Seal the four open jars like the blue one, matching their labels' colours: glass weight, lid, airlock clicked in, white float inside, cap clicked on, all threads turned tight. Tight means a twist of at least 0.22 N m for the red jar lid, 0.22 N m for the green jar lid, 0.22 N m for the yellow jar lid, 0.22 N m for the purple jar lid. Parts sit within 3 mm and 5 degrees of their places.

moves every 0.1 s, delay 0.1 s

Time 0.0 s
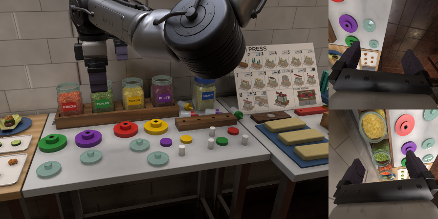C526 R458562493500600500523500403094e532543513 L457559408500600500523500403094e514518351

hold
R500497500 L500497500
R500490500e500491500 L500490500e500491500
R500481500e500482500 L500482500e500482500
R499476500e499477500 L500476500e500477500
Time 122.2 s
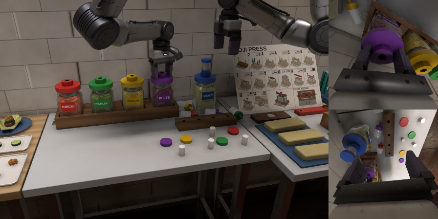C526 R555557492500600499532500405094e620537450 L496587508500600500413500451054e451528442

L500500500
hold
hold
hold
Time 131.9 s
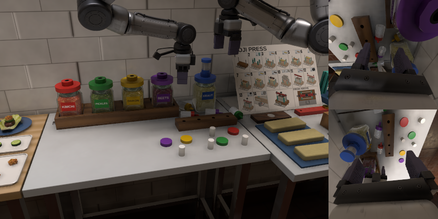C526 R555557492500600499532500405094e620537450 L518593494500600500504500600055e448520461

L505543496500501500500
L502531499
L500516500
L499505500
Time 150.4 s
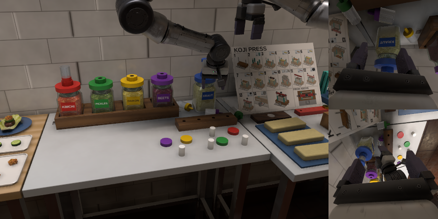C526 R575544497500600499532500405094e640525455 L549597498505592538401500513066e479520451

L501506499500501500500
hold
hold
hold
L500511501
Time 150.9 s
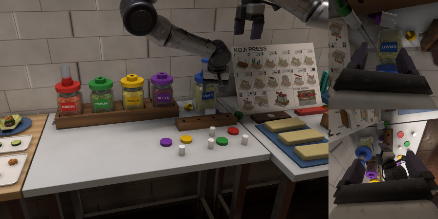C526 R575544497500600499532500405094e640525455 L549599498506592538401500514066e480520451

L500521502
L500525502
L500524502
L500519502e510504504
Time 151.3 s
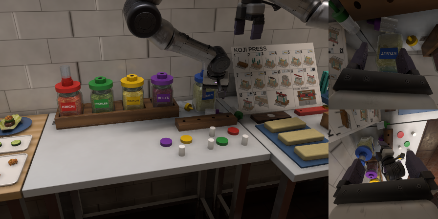C526 R575544497500600499532500405094e640525455 L549607499506593538401500514066e484523451

L500513501e507503504
L500506501e503501502
hold
hold
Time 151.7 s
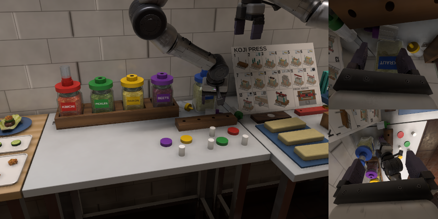C526 R575544497500600499532500405094e640525455 L549612499506592538401500514066e486523452

L500500500
L500499500500500500503
L500492499
L500483498
L499475498
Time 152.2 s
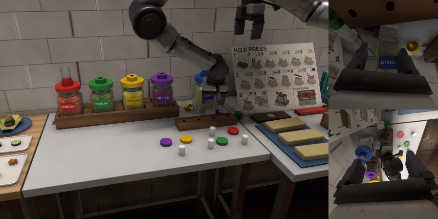C526 R575544497500600499532500405094e640525455 L550610499506592538401500514066e484522451

L499472498e486493500
L499475499496500501500
L500480499493500501500
L501485501493500501500
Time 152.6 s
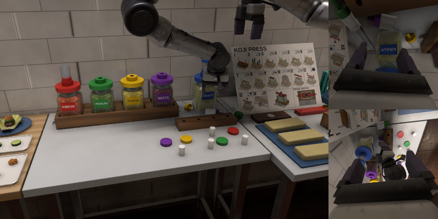C526 R575544497500600499532500405094e640525455 L549599498505594534401500514069e479520453

L500490501494501501500
L500495501
L500499501499500500500
hold
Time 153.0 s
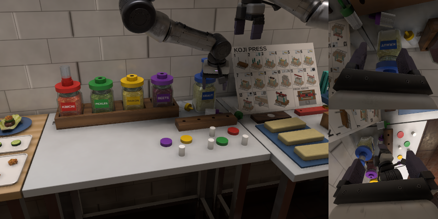C526 R575544497500600499532500405094e640525455 L549595499504596528401500515069e479519455

hold
L500506501
L500512501
L501514501
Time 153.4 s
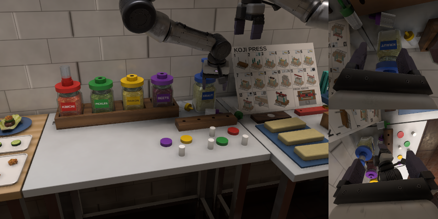C526 R575544497500600499532500405094e640525455 L549597499504596528401500515069e480519455

L500514501
L500515501
L500515501e506503503
L501514501e506502504
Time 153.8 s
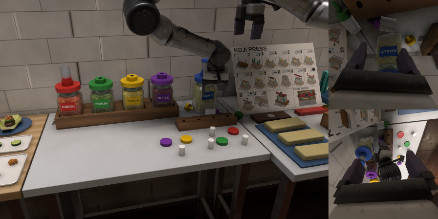C526 R575544497500600499532500405094e640525455 L549603499504596528401500515069e483521455

L500514501
L500514500
L500514500
L500511501
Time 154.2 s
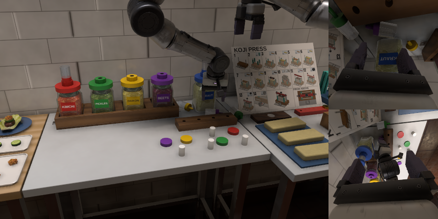C526 R575544497500600499532500405094e640525455 L549609499504596528401500515069e486522456

L500508501
hold
hold
L500500500
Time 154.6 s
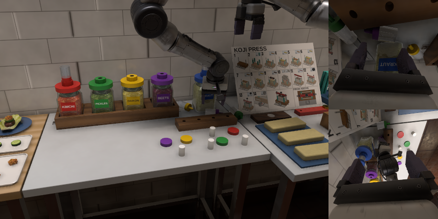C526 R575544497500600499532500405094e640525455 L549612500504596528401500515069e487523456

hold
L500501500
L500505500
L500510501
L500513501500499500500
L500514501
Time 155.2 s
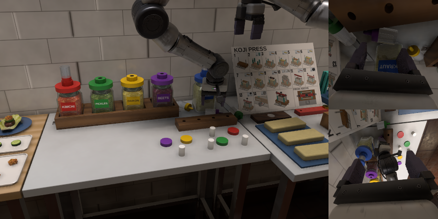C526 R575544497500600499532500405094e640525455 L549615500504596528401500515069e489524456

L500514500
L500513501
L500510501e506502504
L501506501e504501504
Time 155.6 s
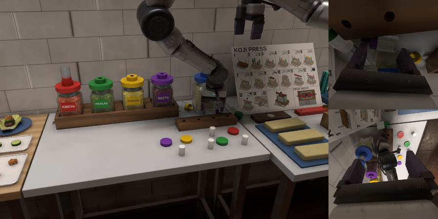C526 R575544497500600499532500405094e640525455 L549621500504596528401500514069e493525456

L500503500e502500502
hold
hold
hold
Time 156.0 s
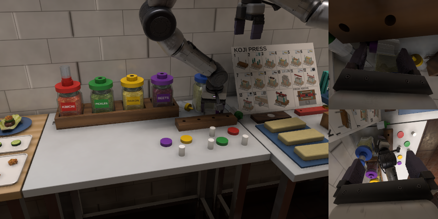C526 R575544497500600499532500405094e640525455 L549622500504596528401500514069e493525457

L500500500500499500483
hold
L500500500500500500500
hold
hold
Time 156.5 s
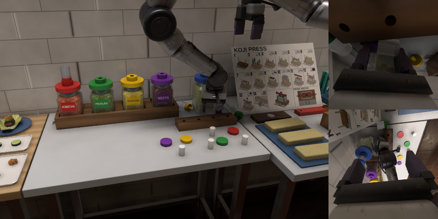C526 R575544497500600499532500405094e640525455 L549622500504596528401500513055e493525457

hold
L500493500
L500480499
L499467498
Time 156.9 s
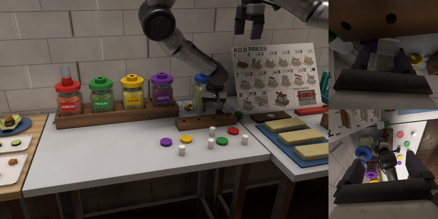C526 R575544497500600499532500405094e640525455 L550618500504596528401500513055e491524456

L499458497e475490498
L499454497e475489499
L499453497e477489499
L488462491499501501500e474487495
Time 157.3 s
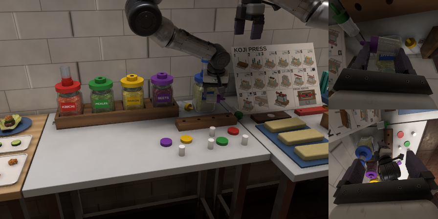C526 R575544497500600499532500405094e640525455 L549600499504596528401500513055e481520455

L469479482498503501500e467482487
L451494474496505502500e461477481
L443502471495506502500e460474479
L442506470494507502500e462472480
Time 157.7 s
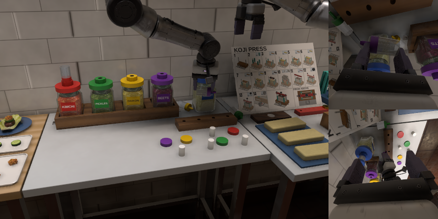C526 R575545497500600499532500405094e640525455 L532595489503597523402498520055e465511448

L442508470493507502500e466471482
L442511470493508503500e471472484
L442513470493508503500e475474485
L443515470493508502500e479476487
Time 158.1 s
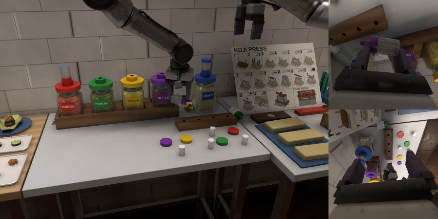C526 R575544497500600499532500405094e640525455 L507599477502599513405497531055e452499441

L443517471493508502500e484480491
L445522472493508502500e489485495
L447528473494507501500e495493500
L458530478495505501500
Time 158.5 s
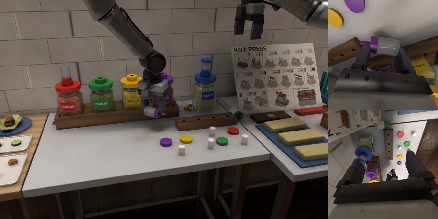C526 R575544497500600499532500405094e640525455 L484608465501600503409499542055e447493439

L473529486497504501500
L488522493
L496511497499501500500
hold
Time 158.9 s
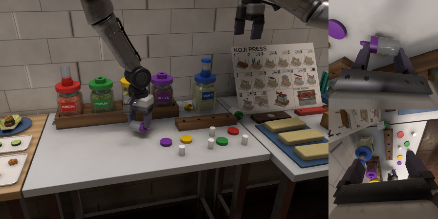C526 R575544497500600499532500405094e640525455 L476618461500600500411500545055e450496441

hold
hold
L500507500
L500514501
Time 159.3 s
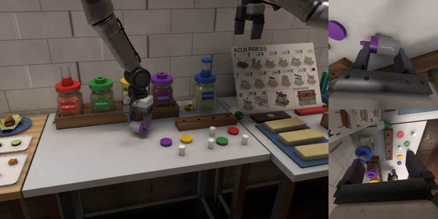C526 R575544497500600499532500405094e640525455 L476618461500600500411500545055e451497441

L501514501
L501509500
L499504499
hold
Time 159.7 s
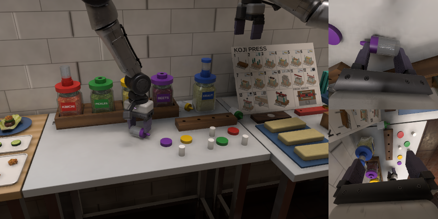C526 R575544497500600499532500405094e640525455 L476623461500600500411500545055e453500443

L500500500
hold
L500500500500500500512
hold
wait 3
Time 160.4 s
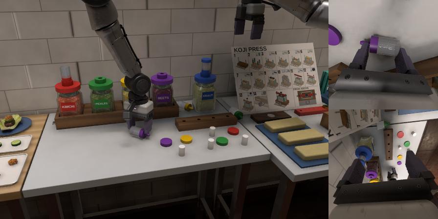C526 R575544497500600499532500405094e640525455 L476623461500600500411500545067e453500443

hold
hold
hold
L500486500
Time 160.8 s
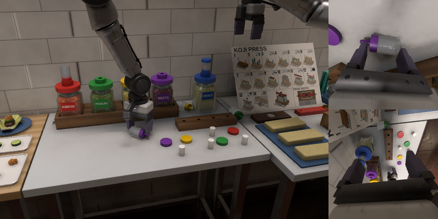C526 R575544497500600499532500405094e640525455 L476623461500600500411500545067e453500443

L500473500500498500500
L497478499499485500500
L497492499499472499500e496495489
L498500499499464498500
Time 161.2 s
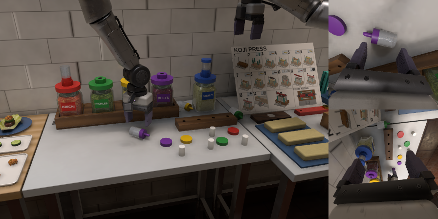C526 R575544497500600499532500405094e640525455 L475615460501600499403501526067e449495438

L496500499498461498500
L496500498498460498500
L497501498498461498500
L497502498497461499500e503503490
